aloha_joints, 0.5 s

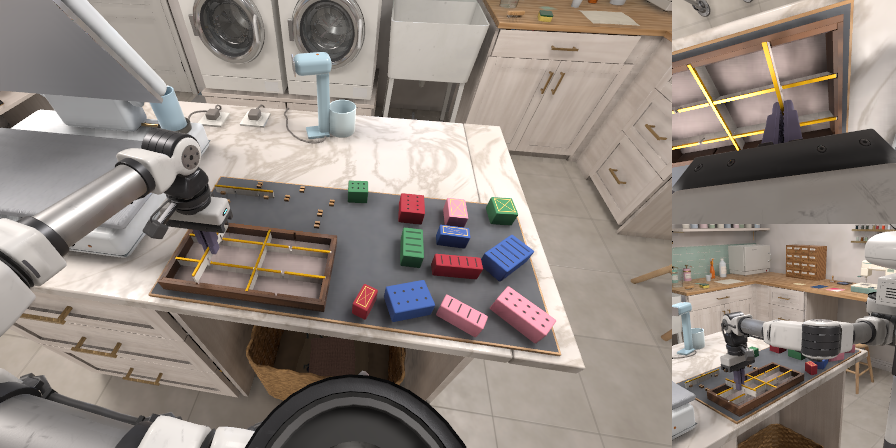R joints -94 99 95 106 82 87 -11, 595 324 936, -6 1 -100, 0 100 1, 3. Torso joints 662. Base. Head 9 49. Camera 248 12 1451, 65 10 -75, 15 -99 0
[-1.640, 1.733, 1.651, 1.849, 1.430, 1.510, -0.194, 0.03, 0.662, 0.000, 0.000, 0.000, 0.150, 0.849]

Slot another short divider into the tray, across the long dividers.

[-1.676, 1.693, 1.673, 1.886, 1.489, 1.435, -0.200, 0.00, 0.662, 0.000, 0.000, 0.000, 0.150, 0.849]
